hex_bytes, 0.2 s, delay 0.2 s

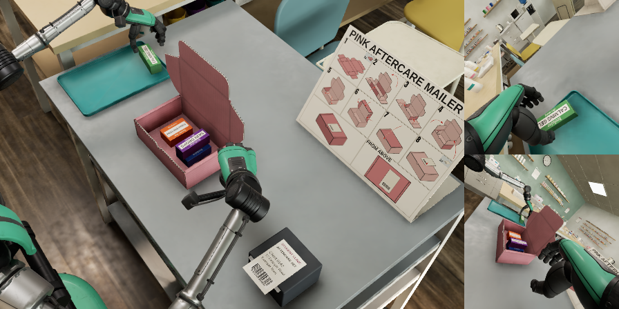R -13 905 680, -6 92 38, -13 -38 91, 45, tips 15 17 124, 21 77 125, 4 76 125, -12 77 121, -27 79 109. L -257 1006 1244, 1 100 -1, -90 1 -44, 65, tips 15 -7 125, 21 -87 126, 4 -87 125, -13 -87 122, -28 -89 109. Base. Camera 1895, 0 78 63, 100 0 0

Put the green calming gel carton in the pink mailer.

8008008008008008008868008008008008008008008008008008008008008008007E68158EF8008017E288B80078980080087580080087C7F78008858007F7887801800800800
